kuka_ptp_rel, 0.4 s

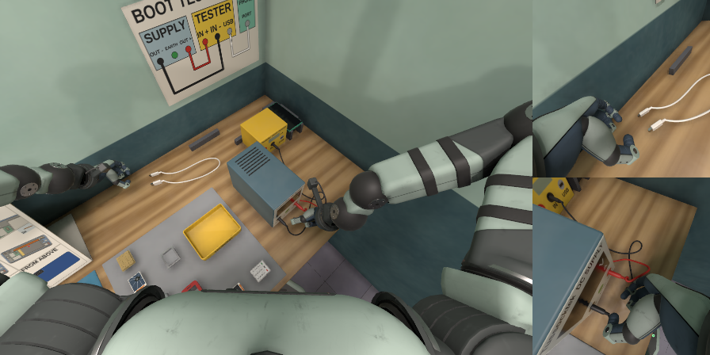R joints 110 34 44 141 38 28 69, 326 -76 873, -5 77 -64, 43 -56 -70, 17, tips 14 19 91, 14 60 92, 5 37 63, -8 34 56. L joints 147 65 -15 102 3 -3 -29, 448 439 872, 3 -45 -89, -89 -41 18, 15, tips 14 -20 91, 14 -58 91, 5 -37 62, -9 -34 55. Torso joints 752. Base. Head 1 60. Camera 120 4 1469, 50 1 -87, 2 -100 0

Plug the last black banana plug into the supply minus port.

R: PTP_REL {A1 10.16, A2 12.84, A3 -0.80, A4 1.33, A5 -1.21, A6 -6.27, A7 -14.71}
R: GRIP(18.4)
R: SET_index({index_x 0.6, index_y 1.2, index_z -0.9})
L: PTP_REL {A1 -7.89, A2 0.92, A3 5.70, A4 -0.26, A5 -1.41, A6 3.14, A7 -0.43}
L: GRIP(15.5)
